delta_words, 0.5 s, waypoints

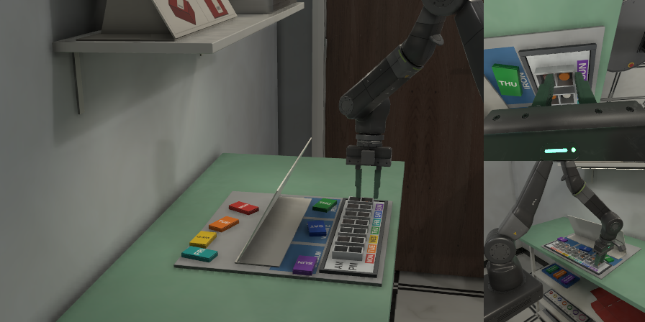R 306 599 1645, -5 98 -20, 97 0 -25, 33. Base. Camera 645, -1 29 96, 100 3 0

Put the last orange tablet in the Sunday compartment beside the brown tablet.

R right 0 tipaway 0 close 33 B500500500
